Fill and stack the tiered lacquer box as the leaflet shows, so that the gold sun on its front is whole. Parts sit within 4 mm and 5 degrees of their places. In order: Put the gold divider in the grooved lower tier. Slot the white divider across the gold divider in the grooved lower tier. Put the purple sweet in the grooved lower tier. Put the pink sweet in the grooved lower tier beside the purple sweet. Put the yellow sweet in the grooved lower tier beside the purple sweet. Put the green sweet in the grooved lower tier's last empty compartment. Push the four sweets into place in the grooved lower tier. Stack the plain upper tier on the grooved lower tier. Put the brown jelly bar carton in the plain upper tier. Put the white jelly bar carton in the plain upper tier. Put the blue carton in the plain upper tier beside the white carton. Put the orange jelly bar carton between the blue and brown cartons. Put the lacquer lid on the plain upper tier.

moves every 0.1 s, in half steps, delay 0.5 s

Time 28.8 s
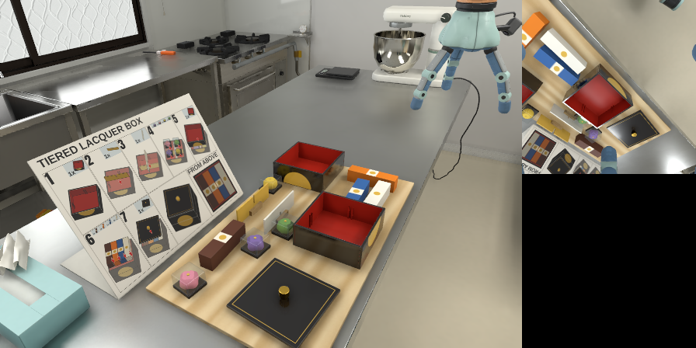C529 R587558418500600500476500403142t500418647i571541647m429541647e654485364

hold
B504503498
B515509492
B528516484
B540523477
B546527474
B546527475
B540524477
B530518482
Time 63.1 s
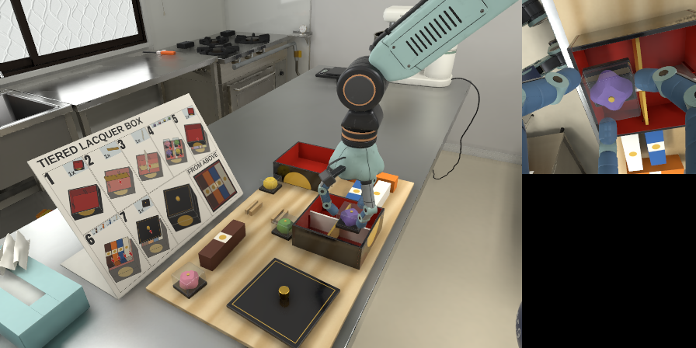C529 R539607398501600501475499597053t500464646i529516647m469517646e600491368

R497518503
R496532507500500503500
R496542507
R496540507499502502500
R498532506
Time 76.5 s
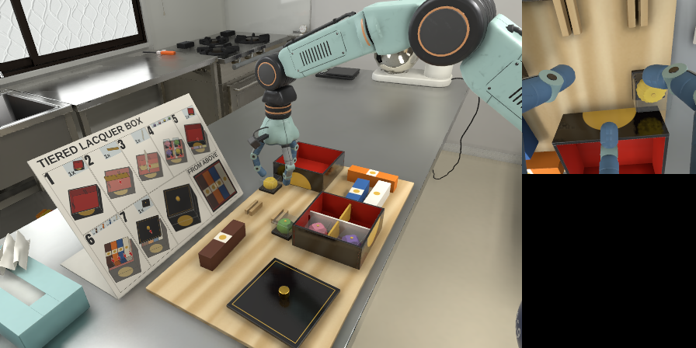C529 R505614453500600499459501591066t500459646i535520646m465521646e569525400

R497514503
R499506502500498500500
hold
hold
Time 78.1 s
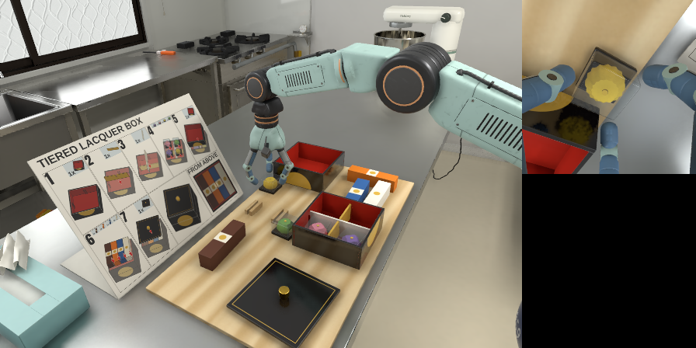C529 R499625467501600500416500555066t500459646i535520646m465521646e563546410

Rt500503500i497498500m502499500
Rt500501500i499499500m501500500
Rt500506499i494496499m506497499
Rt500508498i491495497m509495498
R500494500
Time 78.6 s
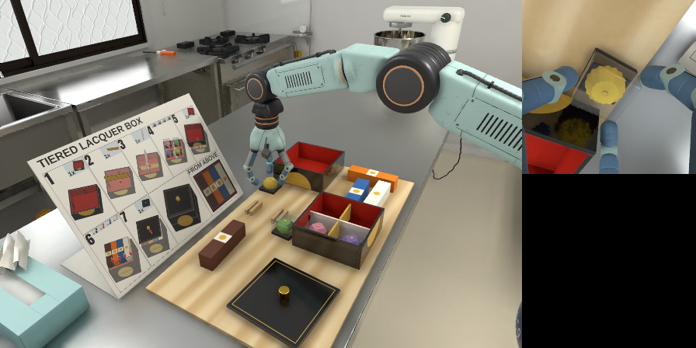C529 R499626467501600500416500555057t500464647i532518646m468518646e563546410

R500484500i491495498m508495498
R500462500
R501438498i492496498
R510426488
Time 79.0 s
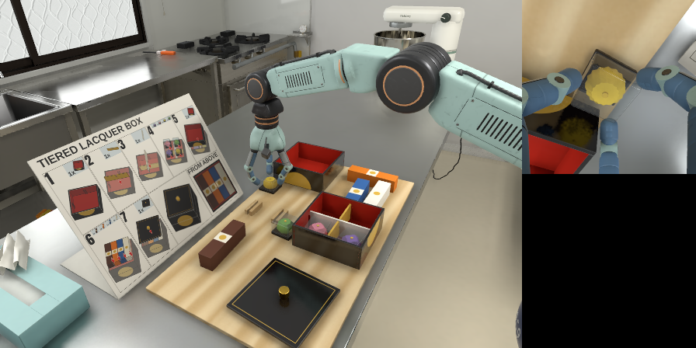C529 R499626467501600500416500555054t500466646i530517647m469518646e563546410

R526428472
R542444457
R557466438
R567484426498498499500
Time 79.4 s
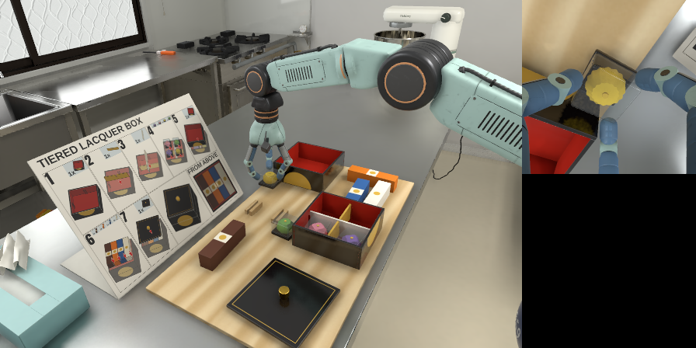C529 R499620467501600500416500555052t500467646i529517646m470517646e563545410

R573492423
R571496424
R571498424
R571498424
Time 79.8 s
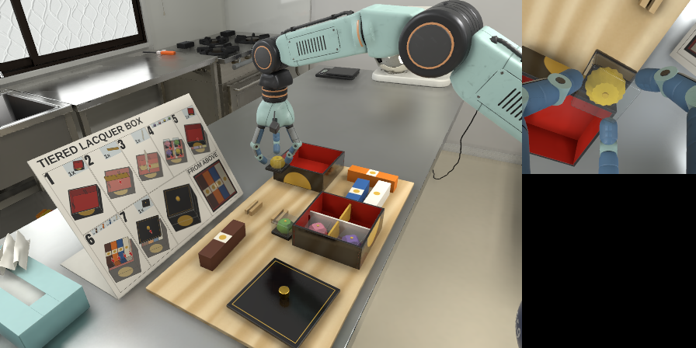C529 R506606460500600501416500555052t500467646i529517646m469517646e568529404

R571498424498498499500
R570498426m509496498
R570496426
R564498433
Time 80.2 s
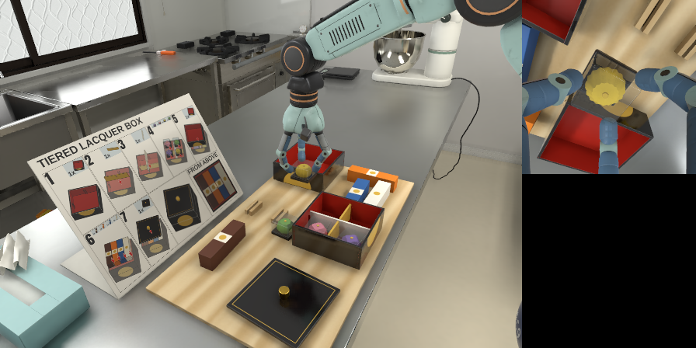C529 R522605443500600501416500554052t500467646i529517646m469517646e580509391

R551504446
R534512463
R517518483
R505516494
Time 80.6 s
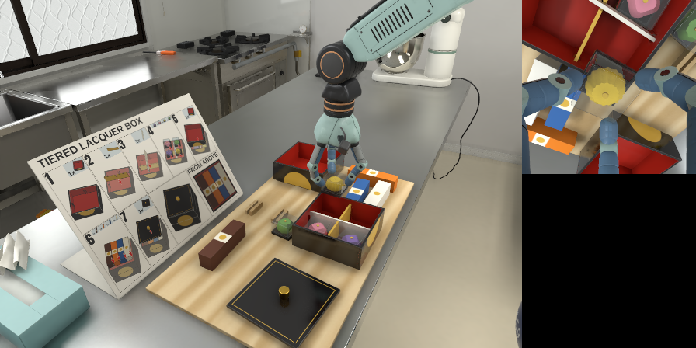C529 R537604426500600501415500553052t500467646i529517646m470517646e592497380

R501508498
hold
hold
R497512500500498500500
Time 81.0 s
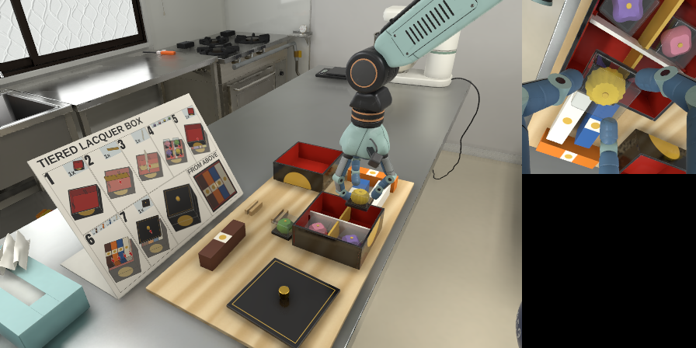C529 R547606415500600501415500553052t500467646i529517646m470517646e601491372

R494528498
R492538494501496498500
R492542494
R494536495500498500500
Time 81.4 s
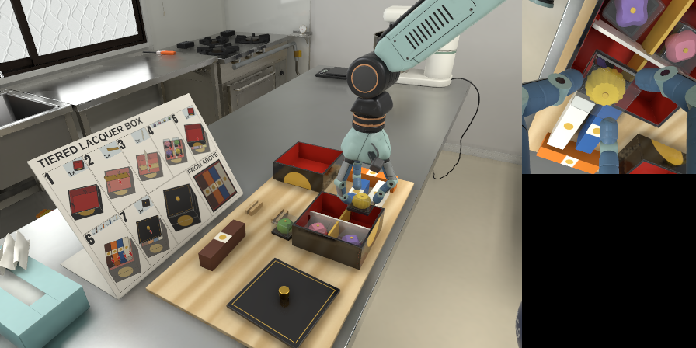C529 R547608415501600500415500553052t500467646i529517646m470517646e600491372

R495526496
R498514499
R500504500
hold
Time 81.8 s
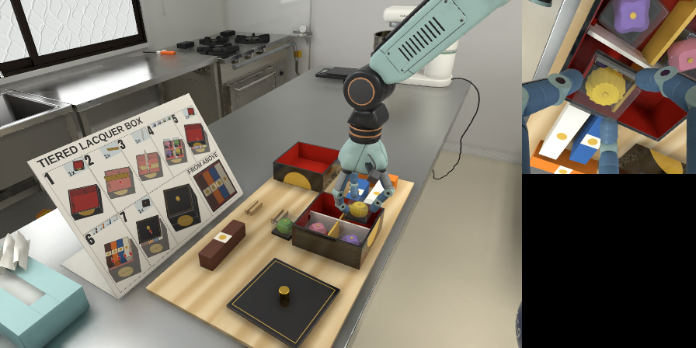C529 R546614414501600501414501551052t500467646i529517646m470517646e597493374

hold
Rt500503499i496498499m505498499
Rt500501500i500500501m501500500
Rt500498500i502501500m498501500
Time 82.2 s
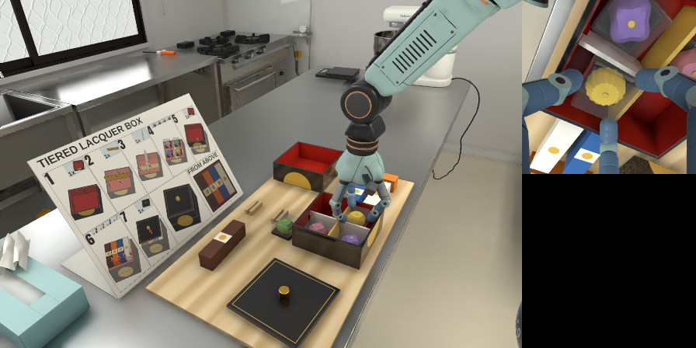C529 R545619414501600501414500551052t500467646i529517646m470517646e594495376

Rt500497500i503502500m497502500
Rt500497500
R500502500
hold
hold
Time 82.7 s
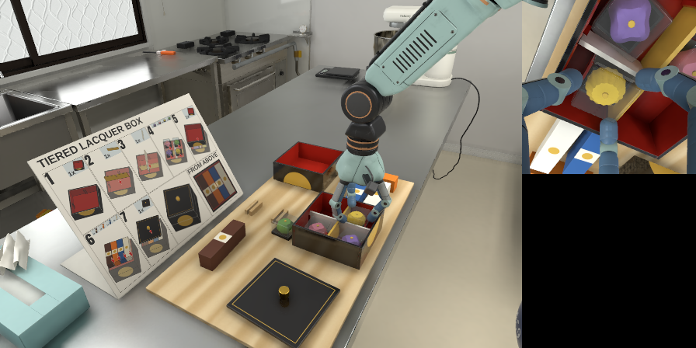C529 R545618414501600500414500551054t500466646i530517646m469518647e594495376

R500498500t500498500i502502501m498501500
R500490500500500500500
R500480500t500498500i501501500
R500472500m501500500
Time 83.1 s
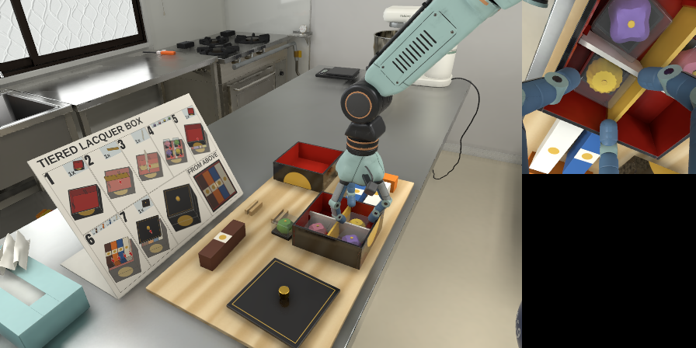C529 R545619414501600501414500551057t500464646i532518646m467518646e594495376

R500476500m501500500
hold
hold
hold
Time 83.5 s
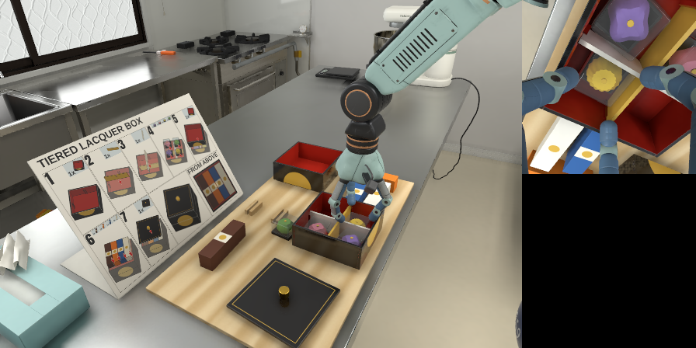C529 R545617414501600500414500551061t500462646i533519646m466519646e594495376

hold
hold
Ri500500501
hold
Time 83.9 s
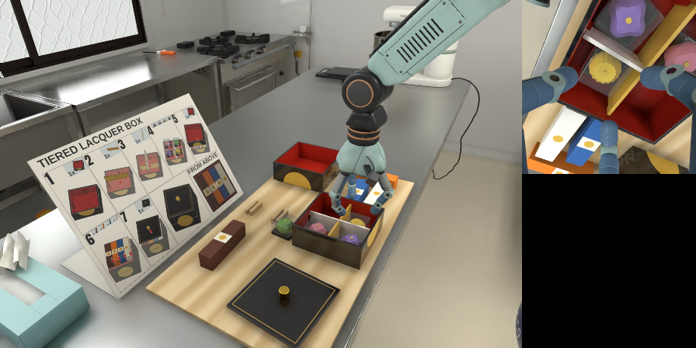C529 R545613413501600501414500551061t500462646i533519646m467519646e596493374

hold
hold
hold
R497490500500502500500
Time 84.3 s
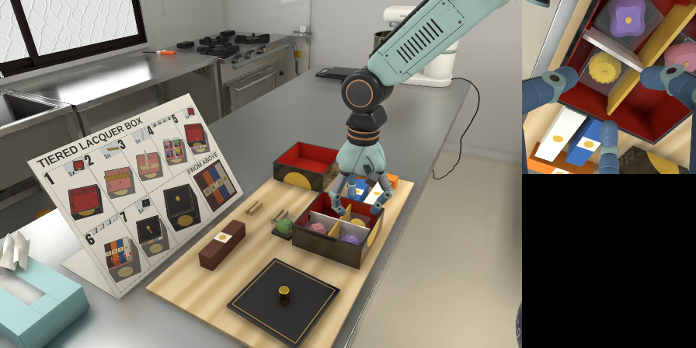C529 R545613413501600501414500551061t500462646i533519646m467519646e596493374

R492482501500508500500
R472486502500524500500
R450496507500542500500
R434500510500556500500
R429502511500562500500
R427500509500564500500
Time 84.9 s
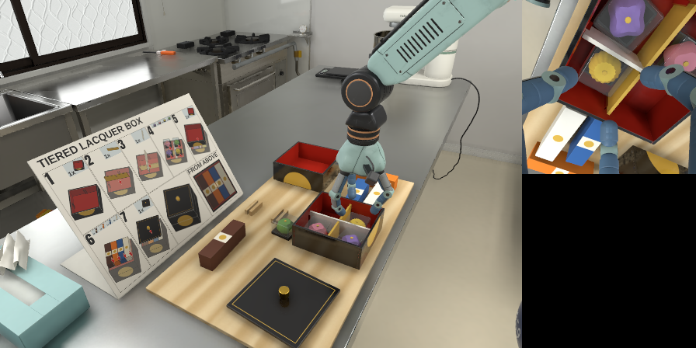C529 R545613414501600501414500551061t500462646i533519647m467519646e597493374

R424500510500566500500
R426502511502566501500
R427504509500564503500
R435516509500556503500
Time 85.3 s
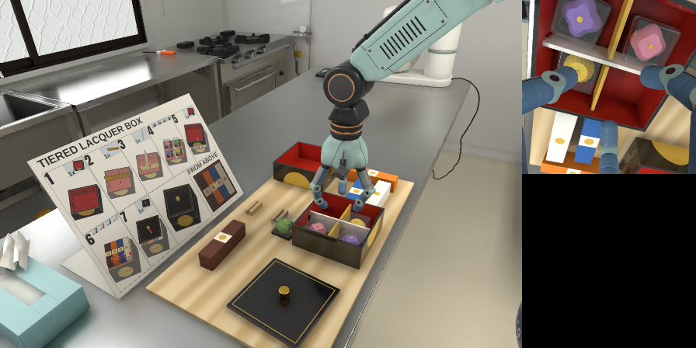C529 R535611415501600500433500574061t500462646i533519647m467519646e592496376

R450530507500546500500
R471534504500528500500
R489530501
R500516500
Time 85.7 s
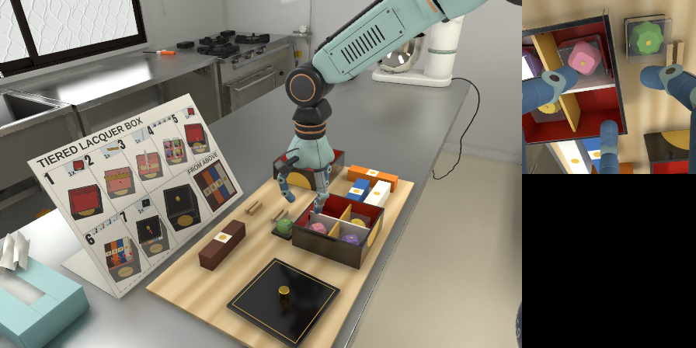C529 R519611417502600500476500597061t500462646i533519647m467519646e581503380

hold
R500500500502500501500
R500500500
hold
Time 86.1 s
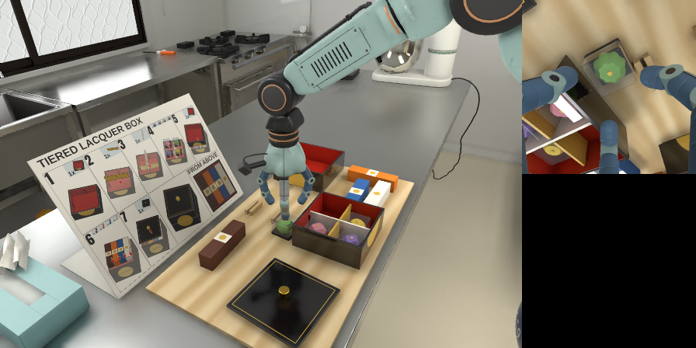C529 R508616419502600500510500600061t500462646i533519647m467519646e573511383

hold
hold
R502508501
R502516501499502502500
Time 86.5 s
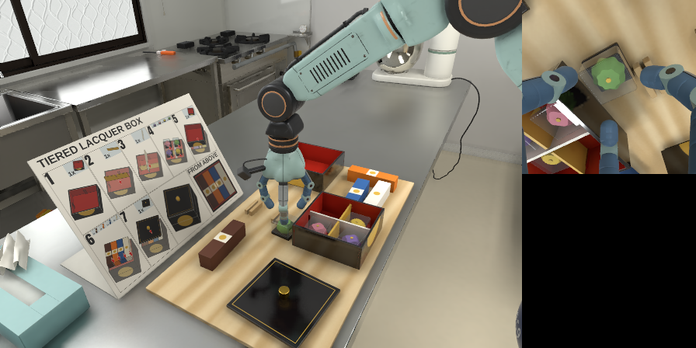C529 R507618419501600500510500599061t500462646i533519647m467519646e572511383

R503526500
R503532500
R500530500
R501522498m498499501
R501512498
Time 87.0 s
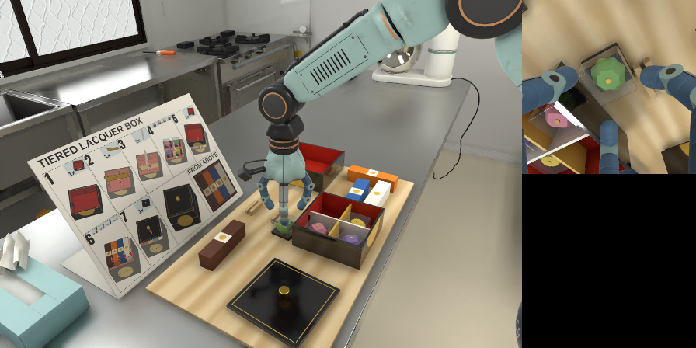C529 R508620419501600500510500599061t500462646i533519647m467519646e572511383

Rm496498501
Rm496498500
hold
Rm496498500
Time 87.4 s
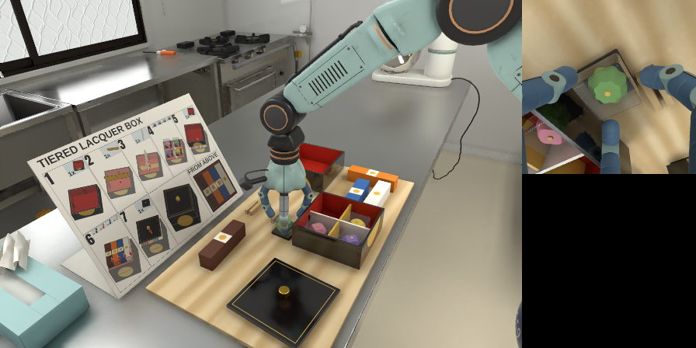C529 R508626419501600500511500599060t500462646i533519647m469520646e570513385

Rt500505501i494497500m503495500
Rt500511501i489494500m510492500
Rt500512500i489494500
R500500500500502500500t500501499i499499499m502498499
Rt500504497i496497497m506494496
Rt500506497i494496497m508493496
